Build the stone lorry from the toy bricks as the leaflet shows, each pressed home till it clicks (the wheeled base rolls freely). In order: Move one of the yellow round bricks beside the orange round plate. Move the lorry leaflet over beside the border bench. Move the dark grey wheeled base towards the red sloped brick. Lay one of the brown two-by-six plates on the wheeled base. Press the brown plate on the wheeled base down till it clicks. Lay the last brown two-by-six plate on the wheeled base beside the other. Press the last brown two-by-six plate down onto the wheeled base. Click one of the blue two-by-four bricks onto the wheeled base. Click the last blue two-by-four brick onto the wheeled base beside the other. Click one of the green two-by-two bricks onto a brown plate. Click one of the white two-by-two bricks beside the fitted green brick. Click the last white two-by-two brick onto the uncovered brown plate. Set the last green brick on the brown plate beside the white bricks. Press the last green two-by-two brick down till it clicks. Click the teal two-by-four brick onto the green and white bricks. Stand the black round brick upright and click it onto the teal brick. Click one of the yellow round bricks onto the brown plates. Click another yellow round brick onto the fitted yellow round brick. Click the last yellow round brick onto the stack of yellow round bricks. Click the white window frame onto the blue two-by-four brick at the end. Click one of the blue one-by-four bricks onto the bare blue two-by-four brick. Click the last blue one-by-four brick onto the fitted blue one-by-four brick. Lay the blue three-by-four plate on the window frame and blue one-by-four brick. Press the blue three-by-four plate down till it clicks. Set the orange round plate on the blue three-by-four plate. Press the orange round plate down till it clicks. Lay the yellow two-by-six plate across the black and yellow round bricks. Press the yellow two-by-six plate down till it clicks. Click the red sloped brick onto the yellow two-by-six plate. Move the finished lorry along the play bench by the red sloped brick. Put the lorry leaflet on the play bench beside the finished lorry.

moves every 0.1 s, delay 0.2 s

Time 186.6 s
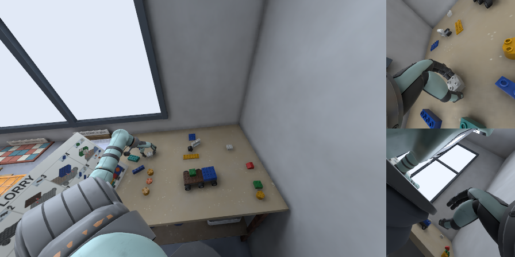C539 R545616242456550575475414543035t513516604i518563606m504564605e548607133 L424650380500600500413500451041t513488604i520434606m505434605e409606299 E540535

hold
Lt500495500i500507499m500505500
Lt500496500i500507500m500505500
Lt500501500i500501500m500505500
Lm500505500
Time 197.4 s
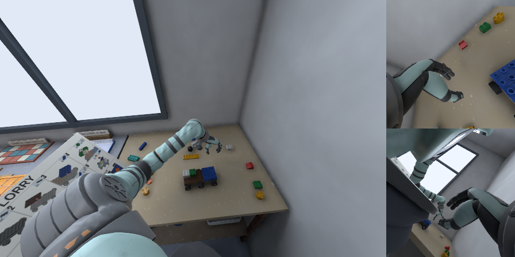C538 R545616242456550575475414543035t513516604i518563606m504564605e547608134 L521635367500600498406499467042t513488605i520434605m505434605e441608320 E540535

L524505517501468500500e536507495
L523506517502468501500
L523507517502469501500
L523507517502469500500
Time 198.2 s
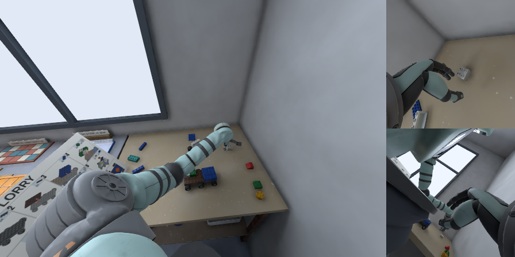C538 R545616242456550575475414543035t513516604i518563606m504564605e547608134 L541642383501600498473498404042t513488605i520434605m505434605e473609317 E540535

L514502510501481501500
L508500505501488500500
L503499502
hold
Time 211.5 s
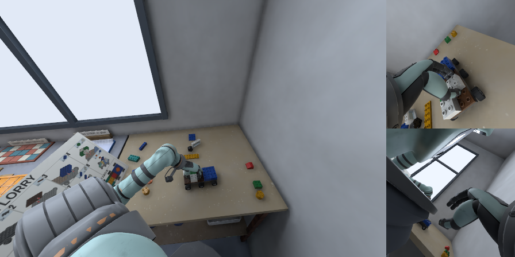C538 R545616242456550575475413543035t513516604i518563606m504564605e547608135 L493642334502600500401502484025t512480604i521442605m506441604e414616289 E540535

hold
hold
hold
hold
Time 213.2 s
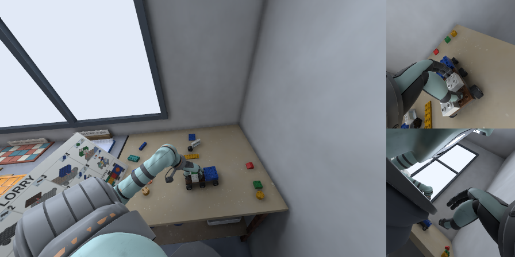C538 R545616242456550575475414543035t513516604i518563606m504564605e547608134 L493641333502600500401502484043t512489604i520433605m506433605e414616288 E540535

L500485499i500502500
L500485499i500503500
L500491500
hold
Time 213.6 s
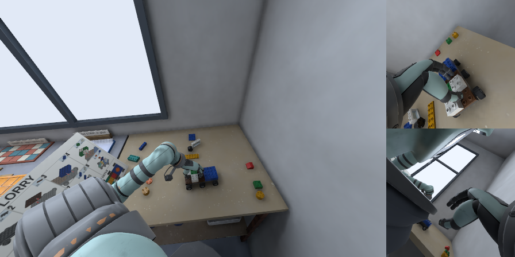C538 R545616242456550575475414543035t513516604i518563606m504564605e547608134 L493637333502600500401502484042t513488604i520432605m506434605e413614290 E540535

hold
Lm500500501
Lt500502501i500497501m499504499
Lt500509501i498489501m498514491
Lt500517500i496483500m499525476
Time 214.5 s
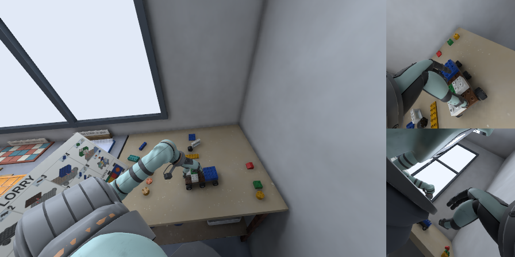C538 R545616242456550575475414543035t513516604i518563606m504564605e547608134 L493635333502600500401502484052t513503605i516417606m504458582e412613292 E540535

Lt500501500m500501496
hold
L501496500m500500499
L501490500e501499504
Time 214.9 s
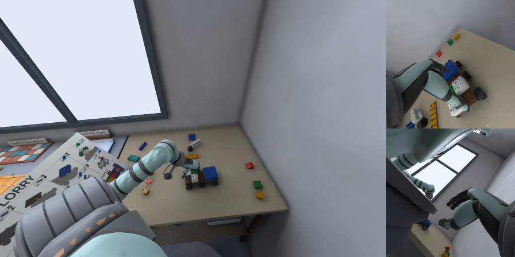C538 R545616242456550575475414543035t513516604i518563606m504564605e547608134 L493635333502600500401502484061t513511603i513411604m505463563e412613292 E540535

L509489499500501500500t500494501i500505501
L525494498t500491500i500509499
L539498498500502500500t500488495i500511495
L547501497500502500500t500489493i500513488e539511521
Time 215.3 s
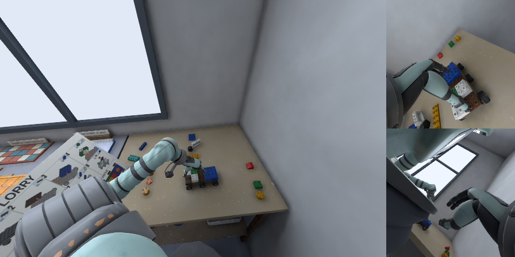C538 R545616242457550575475414543035t513516604i518563606m504564605e548608134 L496632333501600500401502485057t513509604i513414605m505463562e414613294 E540535

L551502497500502500500t500491492i500511488e545512518
L552502497500503500500t502500493i500510492e546509515
L551503496500503500500i500503497e546506512
L551506496500503500500i500503499e546506508
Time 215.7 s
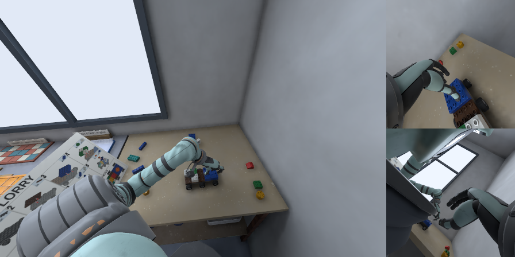C539 R545616242456550575475414543035t513516604i518563606m504564605e547607133 L516633332501600500401501488028t506487603i513431593m505462562e429617303 E540535

L550508496t500502489i500503500
L550509496501502499500t500493492
L549511497501503499500t500497499i500504499
L549513497500503499500t500502499i500501500
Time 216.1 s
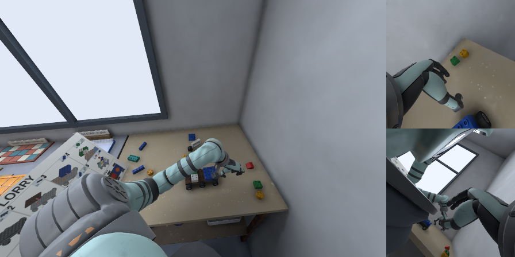C538 R545616242456550575475414543035t513516604i518563606m504564605e547608134 L539637330500600499400500492030t513492594i513436591m505463562e450619307 E540535

L547512496500502499500t500499498i500499500
L542511496500502500500
L534509497i500499500
L523506498501501499500t500497500i500501500
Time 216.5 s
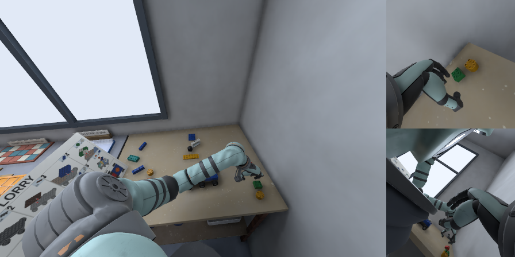C538 R545616242456550575475414543035t513516604i518563606m504564605e547607134 L560643329500600499400500496027t513489591i513437591m505463562e468617308 E540535

L512503499t500494499i501507498m500500499
Lt501500500i500500501m500500501
Lt501499500i500498500m500500501
hold
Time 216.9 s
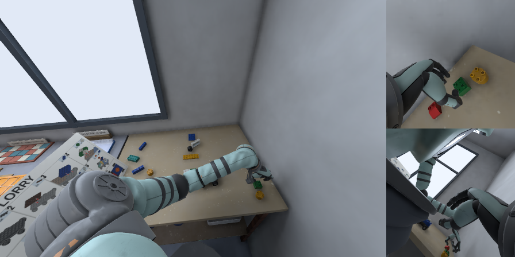C538 R545616242456550575475413543035t513516604i518563606m504564605e547607134 L569646328499600500400499498020t513484590i514440590m505463562e478615308 E540535

hold
hold
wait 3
L498498500
hold
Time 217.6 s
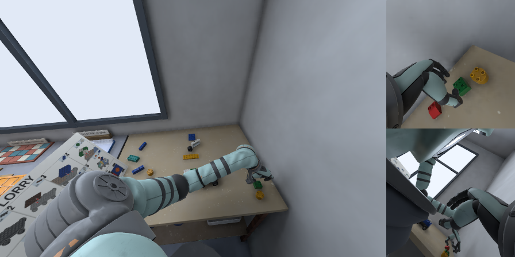C538 R545616242456550575475413543035t513516604i518563606m504564605e547607134 L569646328500600500400500497022t514484590i514436591m505463563e478615308 E540535

hold
L497504498
L496510497
L497512498
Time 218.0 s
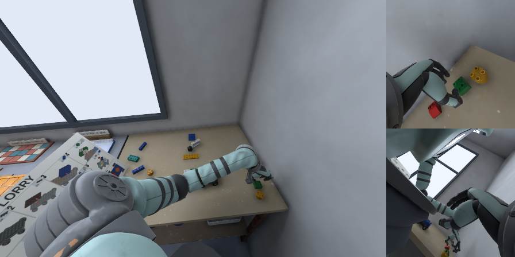C538 R545616242456550575475413543035t513516604i518563606m504564605e547607134 L569646328500600500400500497022t514484590i514436591m505463563e477615308 E540535

L498512499
L499507499e501502495
Le501502496
L499498500
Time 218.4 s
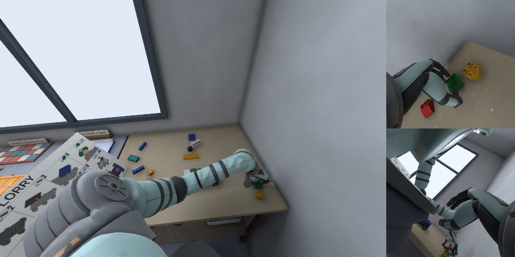C538 R545616242456550575475413543035t513516604i518563606m504564605e547607134 L568651328500600500400500497022t514484590i514436591m505463563e476616307 E540535

Lt500497500i500502500
Lt500495500i500505500
hold
Li500504501
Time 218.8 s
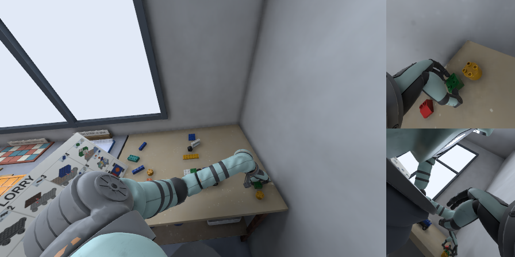C538 R545616242456550575475413543035t513516604i518563606m504564605e547608134 L568652328500600500400500497020t514483590i514437591m505463563e476617306 E540535

Lt500502500i500501500m500500499
Lt500500499i500502499m500500498
Lt500498499i500503498m500500497
Lt500496499i500504499
Lm500500497
hold
Lt501496499m500500497
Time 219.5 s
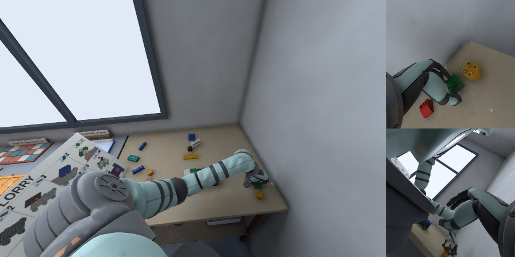C538 R545616242456550575475413543035t513516604i518563606m504564605e547608134 L568652328500600500400500497016t514481590i514441591m505463560e476617306 E540535

hold
L499496500m500500497
L499492500500501500500
L497485499500502500500
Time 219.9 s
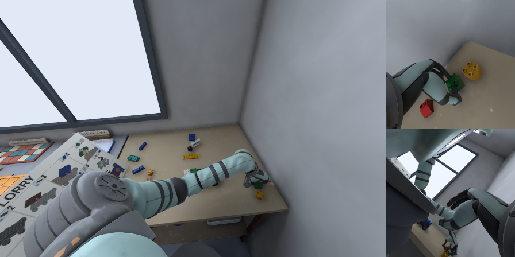C538 R545616242456550575475413543035t513516604i518563606m504564605e547608134 L568652328500600500400500497016t514481590i514441591m505463557e477617306 E540535

L491480500500504500500
L475479500500512500500
L459481501499520500500
L450483502499524500500
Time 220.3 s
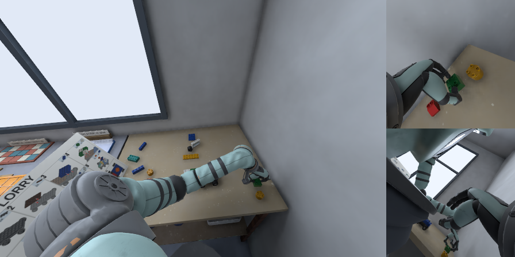C538 R545616242456550575475413543035t513516604i518563606m504564605e547607134 L566646328500600500400500501016t514481590i514441591m505463555e475616307 E540535

L446484503499526500500
L446485503499527500500e463490516
L446486502500528501500e464488515
L446487502500528501500e464485515
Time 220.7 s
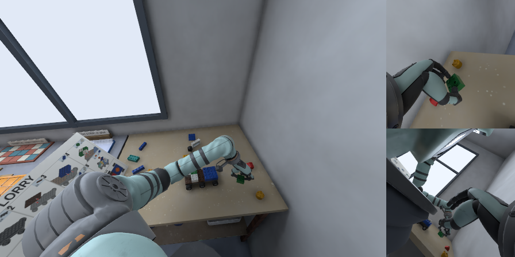C538 R545616242456550575475414543035t513516604i518563606m504564605e547607134 L544638329501600500408501539016t514481590i514441591m505463555e460614315 E540535

L445489502499528501500e465482513
L445491502499528501500e465481511
L445493502499528501500e466479509
L444495502499528501500e467479507
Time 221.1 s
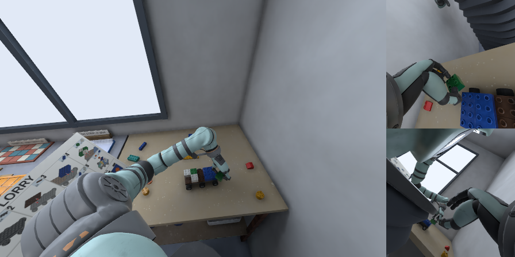C538 R545616242456550575475414543035t513516604i518563606m504564605e547608134 L520634330501600501432500573016t514481590i514441591m505463555e444608320 E540535

L445496502499527501500
L449497502499526501500
L455497502500523501500
L469501501500515501500
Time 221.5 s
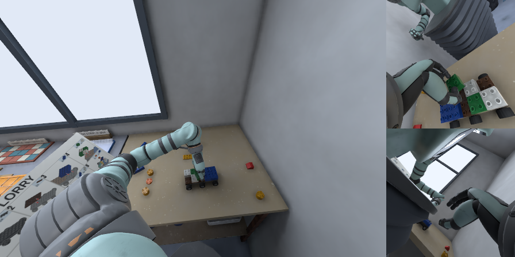C538 R545616242456550575475414543035t513516604i518563606m504564605e547608134 L496632331501600500466500594016t514481590i514441591m505463555e429599323 E540535

L484504500499508501500
L494503500
hold
Lt499497499i501505498m500499499
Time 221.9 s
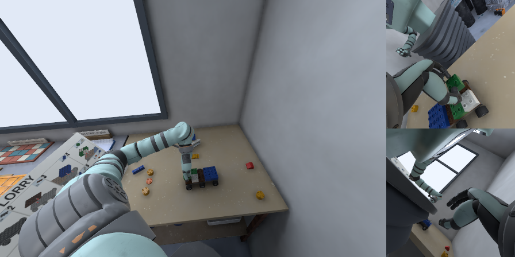C538 R545616242456550575475414543035t513516604i518563606m504564605e547608134 L485633331500600500486500599016t514481590i514441591m505463555e421594323 E540535

L500499499
hold
hold
hold
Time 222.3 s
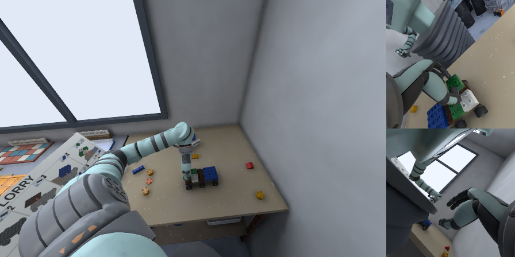C538 R545616242456550575475414543035t513516604i518563606m504564605e547608134 L485633331500600500486500599016t514481590i514441591m505462554e421593323 E540535

hold
hold
L501499499
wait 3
L501500499500500503500
